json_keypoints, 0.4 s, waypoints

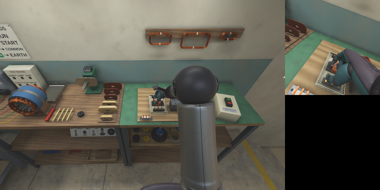R 636 105 105, -1 36 -93, 100 6 1, 21, tips 15 22 124, 15 72 125, 7 43 74, -10 40 66, -21 39 60. Camera 25 159 730, 72 4 -69, 6 -100 0
{"arm": {"points": [637.1, 61.7, 216.6, 615.3, 103.5, 104.3, 656.2, 106.0, 104.8], "thumb": [15.4, 21.7, 124.0], "index": [15.2, 72.1, 125.4], "middle": [6.7, 43.2, 73.9], "ring": [-10.0, 39.9, 66.1], "little": [-21.4, 39.1, 59.8]}}

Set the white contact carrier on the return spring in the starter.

{"arm": {"points": [543.7, 113.3, 178.5, 520.7, 151.4, 65.2, 561.7, 154.2, 65.3], "thumb": [15.3, 21.8, 124.0], "index": [15.1, 71.8, 125.4], "middle": [6.6, 43.2, 74.0], "ring": [-10.0, 39.9, 66.3], "little": [-20.7, 39.1, 58.9]}}
